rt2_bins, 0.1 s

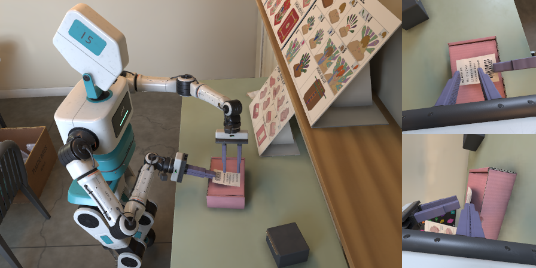R 505 -56 92, 97 4 -26, -26 -1 -97, 0. L 583 -43 118, 1 -37 -93, -100 -4 0, 44. Base. Camera 671 -1124 1171, -15 77 -62, 99 14 -6

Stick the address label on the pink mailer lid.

0 128 128 128 128 128 128 255 128 125 119 128 128 128 167 128 128 128
